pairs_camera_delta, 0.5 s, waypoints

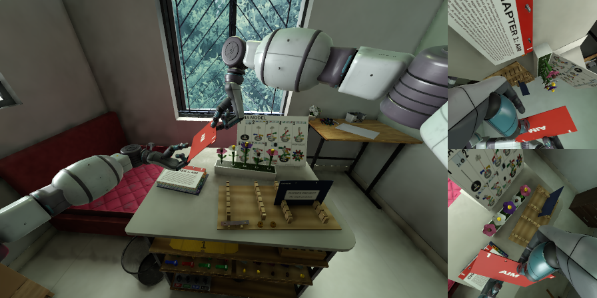R -31 -92 592, -72 62 31, 69 69 21, 0, tips 22 51 153, 25 67 155, 9 56 78. L -156 5 648, 82 -50 -30, -57 -79 -24, 7, tips 22 -39 153, 24 -77 155, 9 -55 93. Base. Head 0 32. Camera 572, 0 -85 -53

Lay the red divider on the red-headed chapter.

R: position x=+0 y=+0 z=+0 thumb thumb_x=+2 thumb_y=+14 thumb_z=-5 index index_x=+2 index_y=-13 index_z=-5 middle middle_x=+0 middle_y=+0 middle_z=+0 | L: position x=+16 y=-12 z=-7 rotation rx=+0.3 ry=+0.3 rz=+0.2 grip=-6 thumb thumb_x=+0 thumb_y=-4 thumb_z=+0 index index_x=+0 index_y=+4 index_z=+0 middle middle_x=+0 middle_y=+0 middle_z=+0 | base forward=+0 left=+0 turn_left=+0.0 | head pan=-0.1 tilt=+0.2
